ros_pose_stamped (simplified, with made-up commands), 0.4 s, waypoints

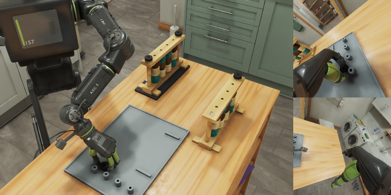R 580 -181 341, 0 0 -100, 100 0 0, 96, tips 15 -12 123, 21 106 124, 4 106 125, -13 107 122, -28 104 102. L 605 105 28, 0 0 -100, -67 -75 0, 29, tips 15 -24 125, 24 -67 125, 6 -67 125, -10 -40 66, -21 -39 60. Base. Camera 1302 27 938, -71 24 -66, 34 94 -2
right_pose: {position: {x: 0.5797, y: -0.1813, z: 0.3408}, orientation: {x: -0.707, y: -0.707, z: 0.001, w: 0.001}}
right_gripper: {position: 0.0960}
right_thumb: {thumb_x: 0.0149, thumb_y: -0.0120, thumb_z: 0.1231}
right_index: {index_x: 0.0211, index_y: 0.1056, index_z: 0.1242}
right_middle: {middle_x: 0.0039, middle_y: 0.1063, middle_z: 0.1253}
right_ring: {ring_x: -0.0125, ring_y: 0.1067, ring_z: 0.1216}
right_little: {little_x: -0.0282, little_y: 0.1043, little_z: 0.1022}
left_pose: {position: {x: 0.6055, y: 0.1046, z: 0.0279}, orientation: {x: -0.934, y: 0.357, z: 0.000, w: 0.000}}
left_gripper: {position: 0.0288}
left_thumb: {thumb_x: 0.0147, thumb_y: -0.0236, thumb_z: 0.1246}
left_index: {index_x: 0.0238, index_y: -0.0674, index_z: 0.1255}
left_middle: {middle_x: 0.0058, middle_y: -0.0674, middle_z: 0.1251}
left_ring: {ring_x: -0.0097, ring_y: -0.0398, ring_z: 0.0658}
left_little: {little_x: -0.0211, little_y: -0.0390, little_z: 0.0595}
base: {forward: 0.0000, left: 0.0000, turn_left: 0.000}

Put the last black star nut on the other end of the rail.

right_pose: {position: {x: 0.5798, y: -0.1808, z: 0.3408}, orientation: {x: -0.707, y: -0.707, z: 0.001, w: 0.001}}
left_pose: {position: {x: 0.6050, y: 0.1049, z: 0.0281}, orientation: {x: -0.935, y: 0.354, z: -0.001, w: 0.003}}
left_gripper: {position: 0.0123}
left_thumb: {thumb_x: 0.0158, thumb_y: -0.0361, thumb_z: 0.1216}
left_index: {index_x: 0.0227, index_y: -0.0611, index_z: 0.1244}
left_middle: {middle_x: 0.0061, middle_y: -0.0629, middle_z: 0.1244}
left_ring: {ring_x: -0.0097, ring_y: -0.0398, ring_z: 0.0628}
left_little: {little_x: -0.0211, little_y: -0.0390, little_z: 0.0565}
base: {forward: 0.0000, left: -0.0001, turn_left: -0.001}
